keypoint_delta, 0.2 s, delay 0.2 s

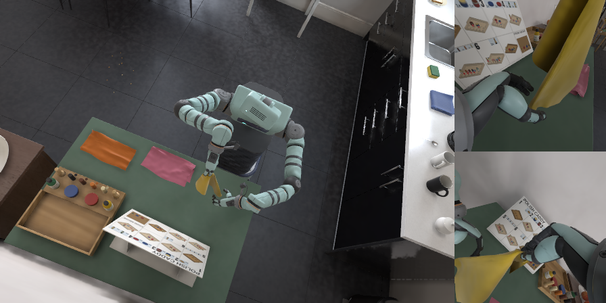R 133 1117 410, -7 98 -19, -34 -20 -92, 0, tips 13 32 105, 18 40 105, 2 38 105. L 210 1299 378, -26 70 67, 83 -19 53, 47, tips 13 -10 105, 18 -69 105, 4 -69 105. Base. Camera 2214, 17 89 42, 98 -19 0

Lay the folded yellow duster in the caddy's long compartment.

R500500500t503528486i497481490m502492495 L500501501493501494508498504t500495500i500505500m500505500 B500500500
